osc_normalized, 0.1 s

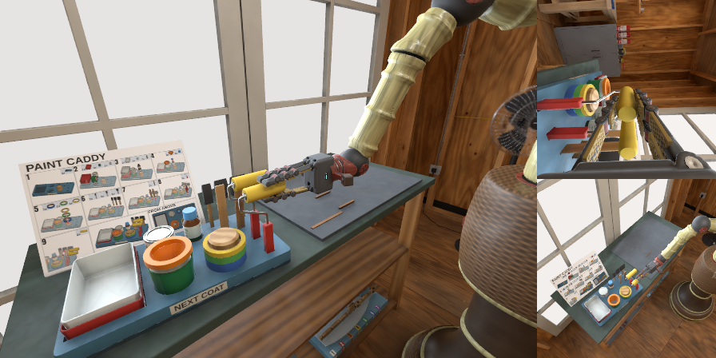R 446 644 1051, 11 99 -2, 0 2 100, 31. Base. Camera 46 945 1278, 74 -55 -38, -61 -79 -4

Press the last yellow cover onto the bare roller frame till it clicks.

[-0.002, -0.009, -0.001, 0.009, -0.001, -0.001, 0.30, 0.000, 0.000, 0.000]
